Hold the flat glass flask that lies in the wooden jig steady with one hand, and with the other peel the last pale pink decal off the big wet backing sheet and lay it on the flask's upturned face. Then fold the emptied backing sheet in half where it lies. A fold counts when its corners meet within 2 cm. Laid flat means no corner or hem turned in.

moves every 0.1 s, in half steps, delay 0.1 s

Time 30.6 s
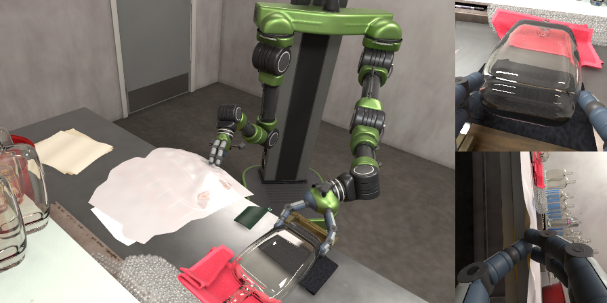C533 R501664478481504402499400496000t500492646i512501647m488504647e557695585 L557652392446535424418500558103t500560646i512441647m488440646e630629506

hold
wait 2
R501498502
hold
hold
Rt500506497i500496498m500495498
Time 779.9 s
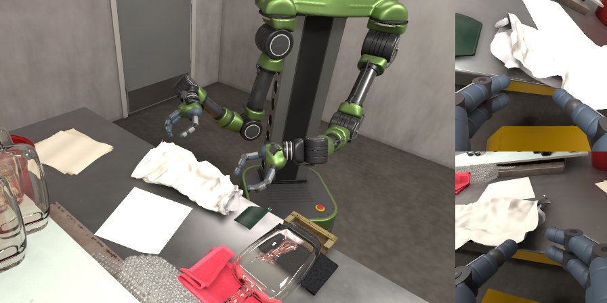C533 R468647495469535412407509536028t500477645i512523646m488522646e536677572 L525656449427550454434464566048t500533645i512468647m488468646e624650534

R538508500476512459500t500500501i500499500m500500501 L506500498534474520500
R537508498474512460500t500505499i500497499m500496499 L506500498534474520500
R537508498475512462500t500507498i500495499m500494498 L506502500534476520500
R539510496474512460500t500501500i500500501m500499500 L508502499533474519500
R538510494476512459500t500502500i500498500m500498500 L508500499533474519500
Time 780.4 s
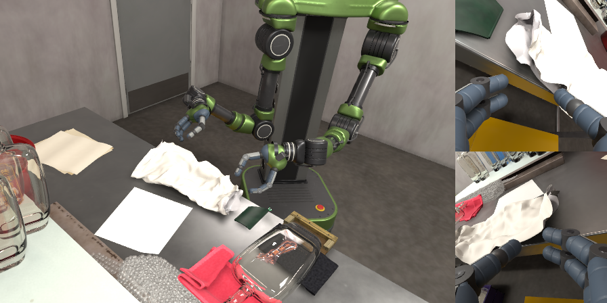C533 R475649495470528409417540539020t500482644i512520646m488519645e549678577 L526657448428552454431442542050t500534645i512467647m488467646e625653537

R538512494478512459500t500498501i500499501m500500501 L506500500532474519500
R539514491478510459500t500501500i500498500m500499500 L506500498532474519500
R540516487478510459500t500498501m500500501 L506500498532474521500
R541518484478510459500 L506500498534474520500
R541518483480510458500 L506500500534474520500
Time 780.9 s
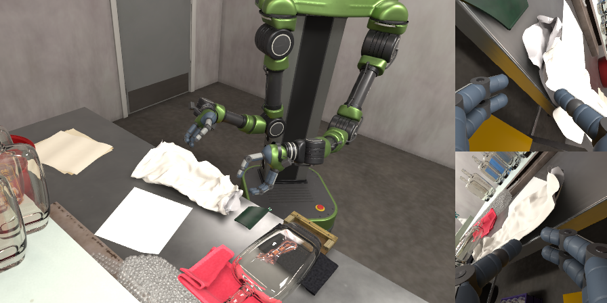C533 R483652492471523407436567537021t500481645i512519646m488519647e563677582 L528657447430553453434426514050t500534645i512467647m488467646e626656541

R541518483480510458500 L506498498533476519500
R540518481479510456500 L506498498533474519500
R537518477479510456500 L506500498533474519500
R538518469480510458500 L506502500528478516500
R541520457481508460500
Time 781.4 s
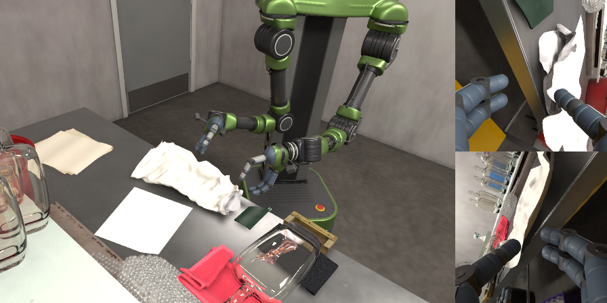C533 R491655488471519406462588529022t500480646i512519646m488519647e572675590 L529658446431556454445418484050t500534645i512467647m488467646e626658544

R539520458483508468500
R526516470
R515508487
hold
hold
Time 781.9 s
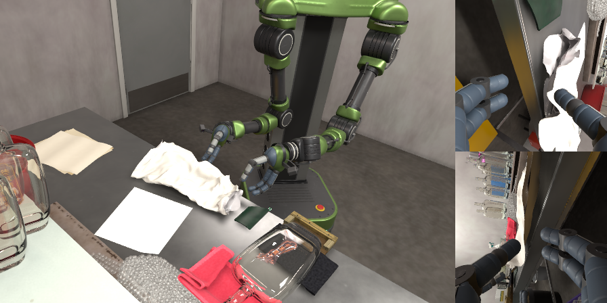C533 R496659481469516406479595523022t500480646i512519646m488519647e572674597 L529658446431556454448417478050t500534645i512467647m488467646e626659544

hold
R505498490496492495500
R510498478492484490500
R512500467489480487500
R514500464487478487500
R509500463491484490500
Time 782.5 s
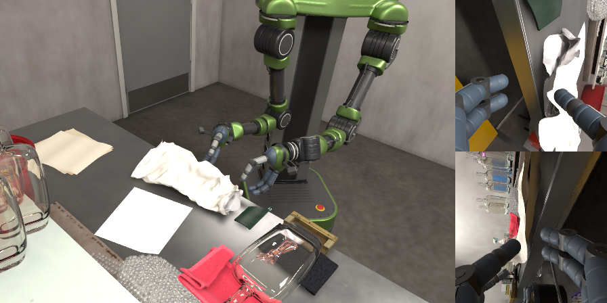C533 R497659478476514404482597519022t500480646i512519646m488519647e569675595 L529658446431556454448418478050t500534645i512467647m488467646e626659544

R504498467 L501496502
R500498468
R496498470
R496498470
R497500472
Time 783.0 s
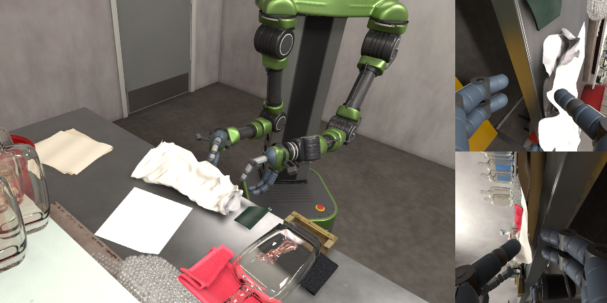C533 R498659471483511402485598513022t500480646i512519646m488519647e564676591 L529658446431556454448418478050t500534645i512467647m488467646e626659544

R498498480
hold
hold
hold
hold
Rt500505500i500496500m500494500
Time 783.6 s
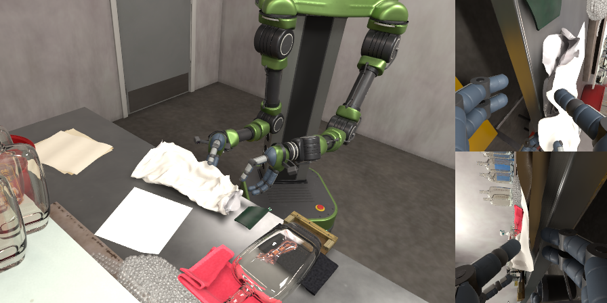C533 R498659467483511402485598513022t500480646i512519646m488519647e561677589 L529658446431556454448417478050t500534645i512467647m488467646e626659544

hold
R501498502t500505500i500496501m500494500
Rt500505500i500495500m500494499
Rt500505500i500495500m500494500
Rt500505500i500494500m500494500
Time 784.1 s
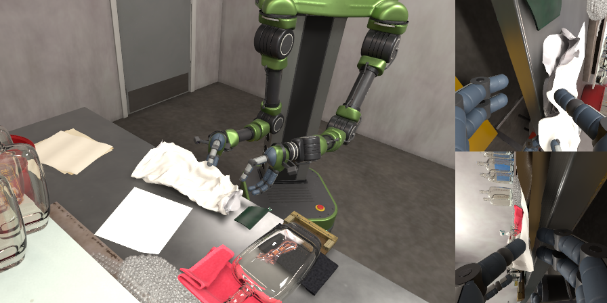C533 R498659467483511402485598513009t500486646i512514647m488511647e561677589 L529658446431556454448418478050t500534645i512467647m488467646e626659544

Rt500506500i500495500m500495500
Rt500505500i500495500m500495500
Rt500503500m500499500
Rt500504498i500496498m500496498
R500498500t500508496i500493497m500492497
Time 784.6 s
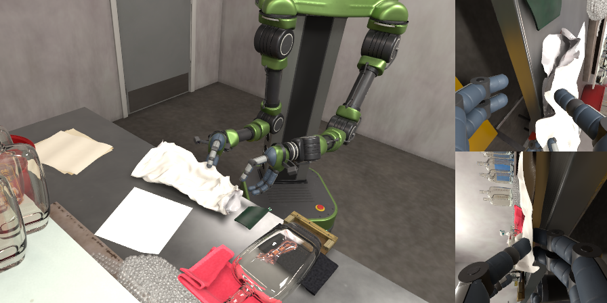C533 R498659467483511402485598513000t500492646i512507647m488506647e561677589 L529658446431556454448418478050t500534645i512467647m488467646e626659544

Rt500510495i500492497m500490496
hold
hold
R503496501
hold
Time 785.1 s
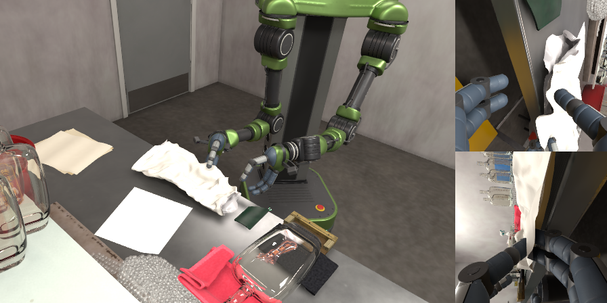C533 R497659467483511402485598513000t500493645i512505646m488505647e561677589 L529658446431556454448418478050t500534645i512467647m488467646e626659544

hold
hold
hold
R502496506502498499500
R504494507505494496500
R506494511507492496500
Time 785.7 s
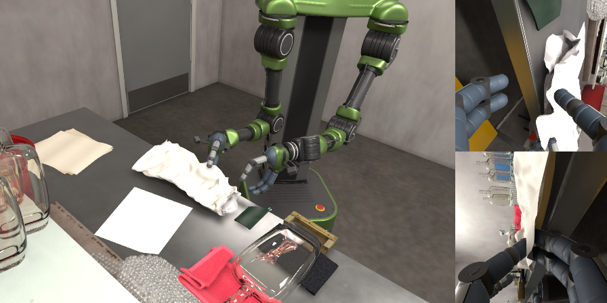C533 R498659467484511402485598514000t500493645i512505646m488504647e561677589 L529658446431556454448418478050t500534645i512467647m488467646e626659544

R506494513509490495500
R506492513510492497500
R506492513510492497500
R506492513510492497500
R506494513507492496500
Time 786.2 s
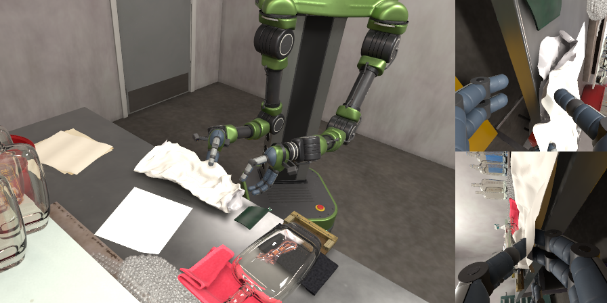C533 R499658469490518402487597519000t500493645i512505646m488504647e562677588 L529658446431556454448417478050t500534645i512467647m488467646e626659544

R503496510505494496500
hold
hold
hold
hold
hold
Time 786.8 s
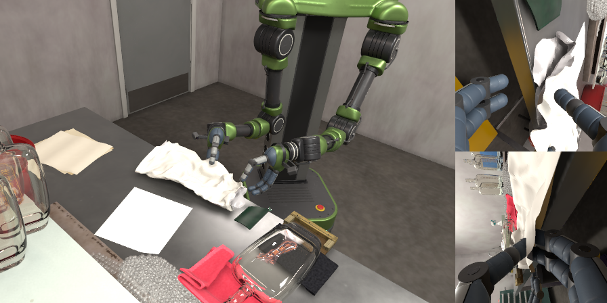C533 R499658470494521402488597522000t500493645i512505646m488504647e562677588 L529658446431556454448418478050t500534645i512467647m488467646e626659544

L492500496501498502500
L484500490
L479500486501498504500
L476500485501496504500
L476502485
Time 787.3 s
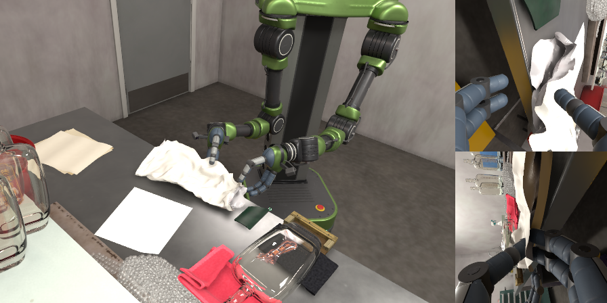C533 R499657470494521402488597522000t500493645i512505646m488504647e562677588 L527658445431555454449417477050t500534645i512467647m488467646e625657543

L477500487501496504500
L484500490
hold
hold
hold
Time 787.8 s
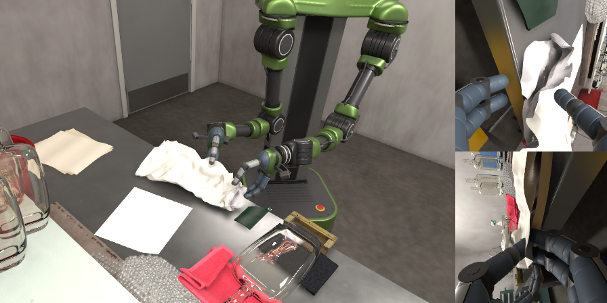C533 R499658470494521402488597522000t500493645i512505646m488504647e562677588 L523659442431554453451416475050t500534645i512467647m488467646e622654541

hold
R504496505501496497500
R504494507503494495500
R503494510504492492500
R504494511503492491500
R504494511503492491500
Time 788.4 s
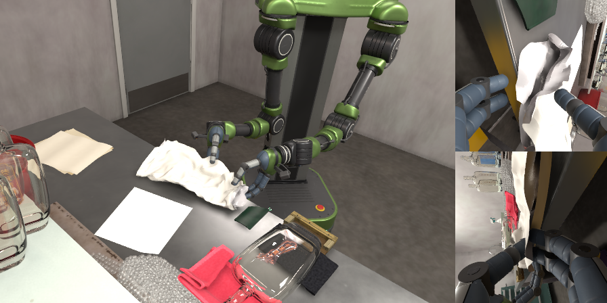C533 R500657471497522403490597523000t500493645i512505646m488504647e562677588 L522659442431554453451416475050t500534645i512467647m488467646e622654541

R505494509503492491500
R504494507504494492500
hold
hold
hold
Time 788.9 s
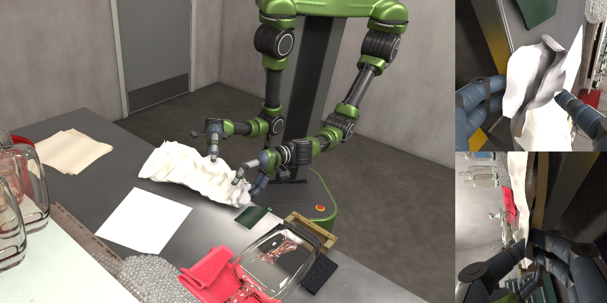C533 R500656472503525403494597524000t500493645i512505646m488504646e561677587 L522659442431554453451416475050t500534645i512467647m488467646e622654541

hold
L502496512489502497500t500496500i500504500m500504500
L504494520480504496500t500488500i500512500m500512500
L507490527469506495500t500488500i500512500
L509488527467506494500t500498500i500502500m500501500
L507492523467504494500t500494498i500506498m500505499
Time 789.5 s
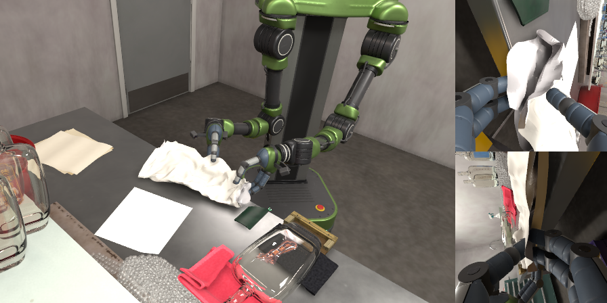C533 R500656472503525403494597524000t500493645i512505646m488504646e561677587 L523658445431550448449415485030t500524646i512477647m488476646e623656543

L506494519471502495500t500499500i500502500m500501500
L506498513t500492498i500507499m500506499
L506500506489500499500t500489497i500508498m500508498
Lt500500501i500501501m500502501
L504502501t500499500i500502500m500501500
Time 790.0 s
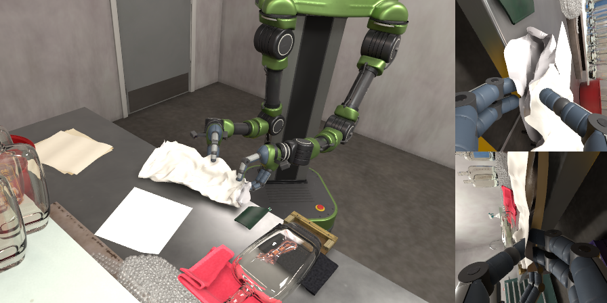C533 R500656472503525403495597525000t500493645i512505646m488504646e561677587 L524657447431544442447415499016t500516643i512483645m488482645e625660547

Lt500506502i500496501m500498501
Lt500503501
hold
hold
L503500503t500497500i500504500m500503500
L505502503t500495500m500504500
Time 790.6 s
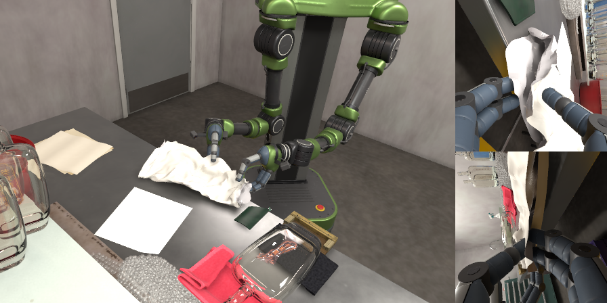C533 R500656472503525403494597525000t500493645i512505646m488504646e561677587 L524658447431544442447415500023t500521645i512480646m488481646e625660547

L505504503i500504500
L507504502t500496500i500504500m500504500
L505504503t500495500i500504500m500504500
L505504503i500504500
L504504501t500495500i500504500m500504500
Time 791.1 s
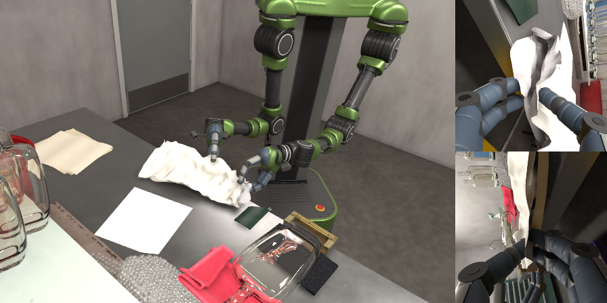C533 R500656472503525403494597525000t500493645i512505646m488504646e561677587 L525659447431544442447415499012t500515645i512486646m488486646e626660547

L504504501t500495500i500504500m500504500
L506504500t500495500i500504500m500504500
L505504503t500495500i500505500m500504500
L505502503t500495500i500505500m500504500
Lt500495500i500505500m500505500
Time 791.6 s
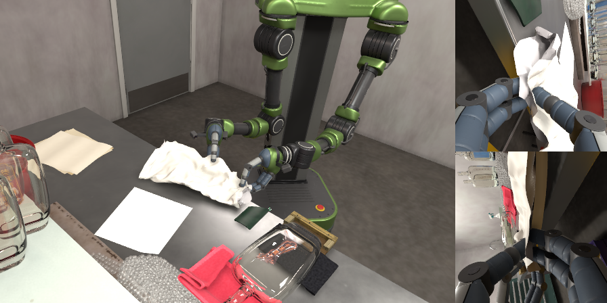C533 R500656472503525403495597525000t500493645i512505646m488504646e561677587 L526660447431544442447415499000t500508646i512491647m488491646e626661547

Li500506500
Lt500498498i500507499m500506499
Lt500498498i500508499m500507499
Lm500507499
Lt500495498i500503498m500502499
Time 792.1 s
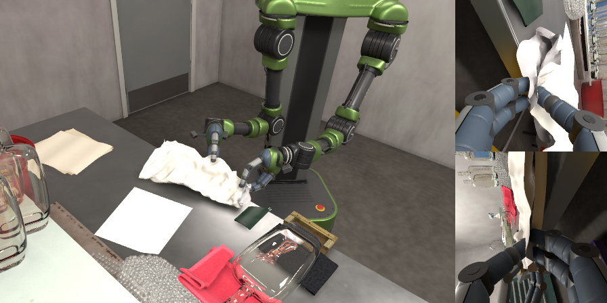C533 R500656472503525403495597525000t500493645i512505646m488504646e561677587 L526660447431544442447415499000t500510647i512495648m488494648e627661548

Lt500489495i500507496m500506496
Lt500483492i500511494m500510494
Lt500480491i500514493m500513494
hold
hold
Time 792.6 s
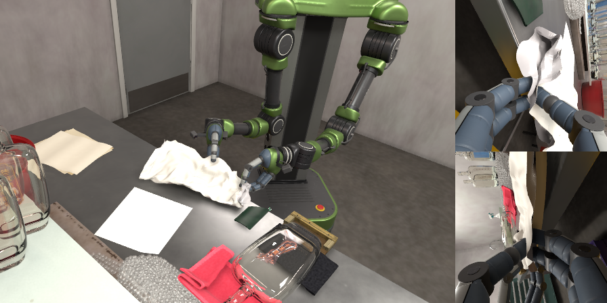C533 R500656472503525403494597525000t500493645i512505646m488504646e561677587 L526660447431544442447415500000t500508646i512495647m488495646e626661548

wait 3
L501496502489506493500
L501496502480512485500
L501496502472516480500
L501496502470518478500
L501496502467518477500
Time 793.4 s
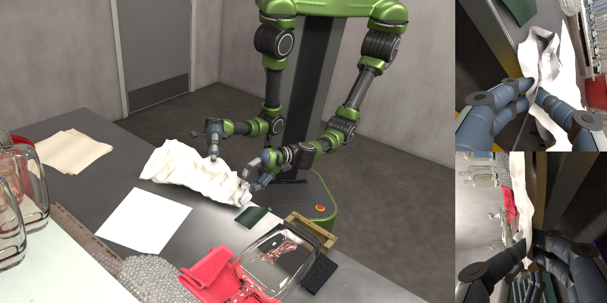C533 R500656472503525403494597525000t500493645i512505646m488504646e561677587 L526660447431543441442419509000t500508646i512495647m488495647e627660547

L501494502467520477500
L501494502467520477500
L501494502469520476500
L499494503469518476500
L499494503469518476500
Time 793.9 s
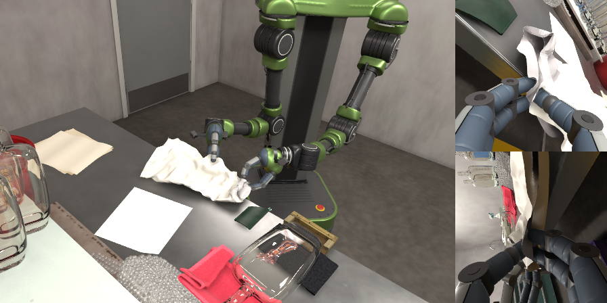C533 R500656472503525403494597524000t500493645i512505646m488504646e561677587 L526659447430541441433434534000t500507646i512495648m488495647e627659544

L499496503467516477500
L501496502467516477500
L500494500467516477500
L498492501469518476500
L498494501470518478500t500483491
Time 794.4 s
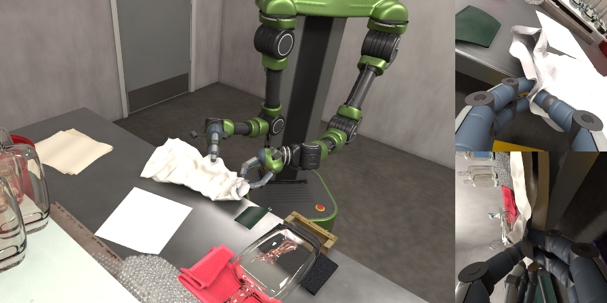C533 R500656472503525403495597524000t500493645i512505646m488504646e561677587 L525659447430539440429455554000t500507646i512495648m488495647e626657542

L499496503472516478500
L501496502478512484500
hold
hold
hold
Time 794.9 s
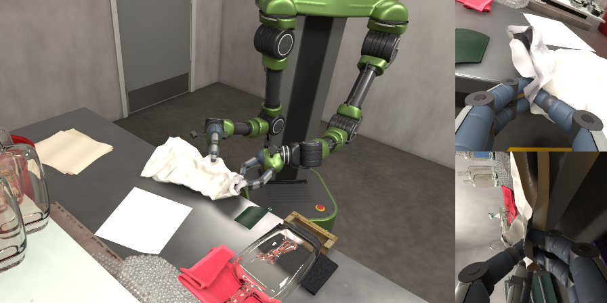C533 R500656472503525403495597525000t500493645i512505646m488504646e561677587 L525658447429537440430475567000t500507646i512495648m488495647e625655539

hold
hold
L503500501511494507500
L503500501520490515500
L503502503528486520500
L503500503530484522500
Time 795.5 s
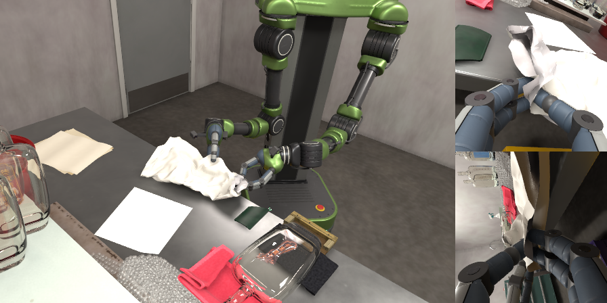C533 R500656472503525403495597525000t500493645i512505646m488504646e561677587 L525658447429538440430469564000t500507646i512495648m488495647e625655540

L503500503531484524500
L503500501531482524500
L504502501531484524500
L503500501530484522500
L503500501522488516500
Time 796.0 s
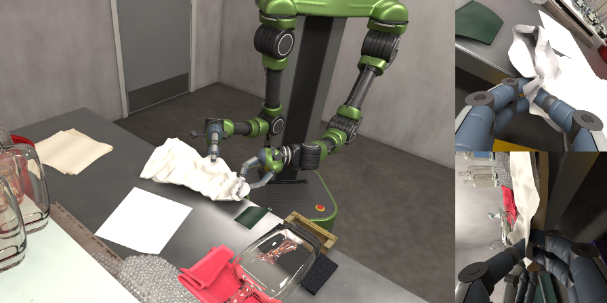C533 R500656472503525403495597525000t500493645i512505646m488504646e561677587 L525659447430540441430446546000t500507646i512495648m488496647e626657542

hold
hold
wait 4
Lt500488494i500509495m500507496
L503498501t500501498i500497498m500496499
Lt500512499i500487499m500486500
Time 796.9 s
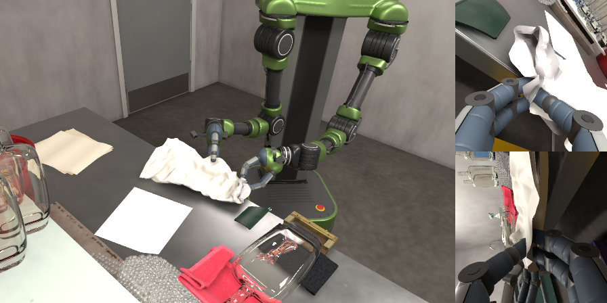C533 R500656472503525403495597525000t500493645i512505646m488504646e561677587 L525659447430541441431439539000t500507646i512495648m488496646e626658543

Lt500515500i500485500m500485501
Lm500487501
Lm500494500
Lt500501500i500498500m500498500
hold
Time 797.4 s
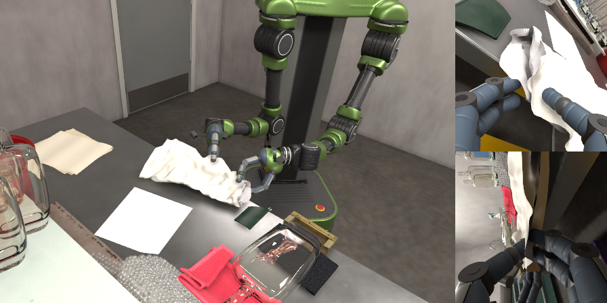C533 R500656472503525403494597525000t500493645i512505646m488504646e561677587 L525659447430541441431439539023t500521645i512481647m488481647e626658543

L503498501
hold
L503500501
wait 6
L508496506
L516496510
L521496512
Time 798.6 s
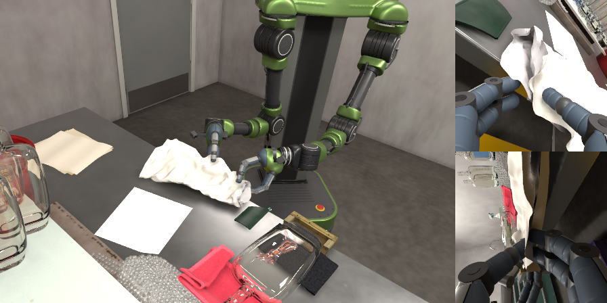C533 R500656472503525403495597525000t500493645i512505646m488504646e561677587 L526659447430541441431439539024t500521645i512480647m488480647e626658543

L523496513497502499500
L517492513493508492500
L511490513489514485500
L506488513482520478500
L505488515481522475500
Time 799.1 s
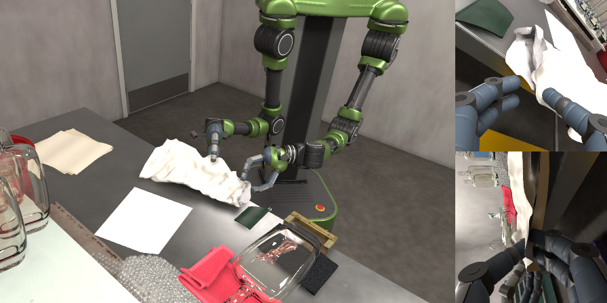C533 R500656472503525403494597524000t500493645i512505646m488504646e561677587 L529659449430541442431442543024t500521645i512480647m488480647e629660545

L505488515481524473500
L503486516481524475500
hold
L502494506492510490500
hold
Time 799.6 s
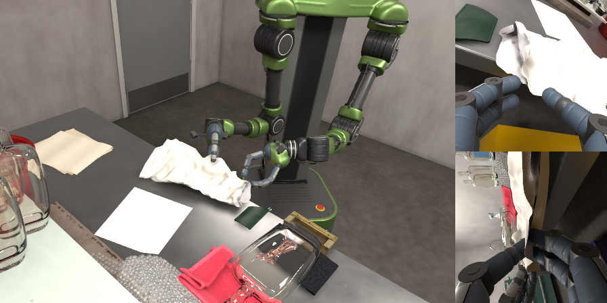C533 R500656472503525403495597524000t500493645i512505646m488504646e561677587 L530657452429546447430461560024t500521645i512480647m488480647e628658541

hold
hold
hold
L501498504510498511500
L501498504518496522500
L502500506524492530500
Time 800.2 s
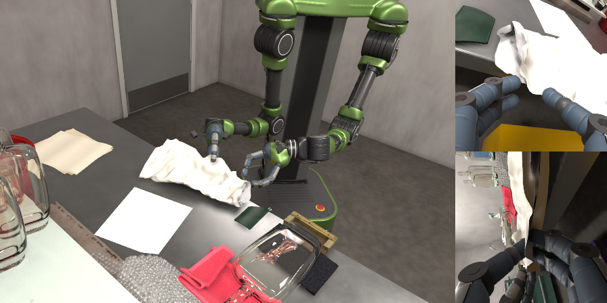C533 R500656472503525403494597525000t500493645i512505646m488504646e561677587 L530657452428547448431462561024t500521645i512480647m488480647e628657541

L501500504528492533500
L502500506528492533500
L501500504528492535500
L502500506528492533500
L502502506528492535500
